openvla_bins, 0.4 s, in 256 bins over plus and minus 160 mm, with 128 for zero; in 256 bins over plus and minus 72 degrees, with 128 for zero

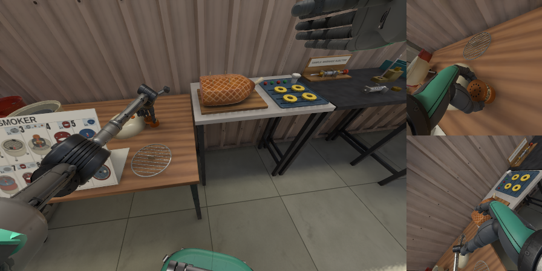R 167 -201 226, -83 -25 50, 56 -47 68, 96, tips 15 -12 123, 21 106 124, 4 106 125, -13 107 122, -28 104 102. L -293 -94 747, -1 69 72, 74 49 -46, 57, tips 16 -11 124, 23 -83 125, 6 -83 125, -10 -43 55, -22 -42 51. Base. Head 10 36. Camera 508, -3 -70 -72

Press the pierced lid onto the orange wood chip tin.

128 128 128 128 128 128 255 128 128 128 128 128 128 128 128 128 128 128 128 128 128 128 127 128 128 128 127 128 112 128 128 128 128 128 128 128 128 128 128 128 128 128 128 128 128 128 128 128 128
